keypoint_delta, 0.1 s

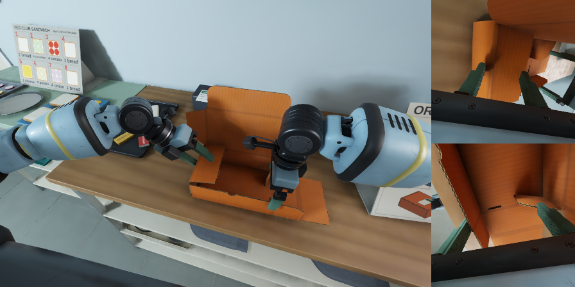R 154 419 261, 2 100 9, 21 -9 97, 110. L -42 401 332, 64 77 2, 74 -61 -26, 58. Base. Camera 492, 0 71 70, 100 0 0

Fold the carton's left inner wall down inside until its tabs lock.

R501512503500494486499508488 L500502502500500500500500500 B500500500
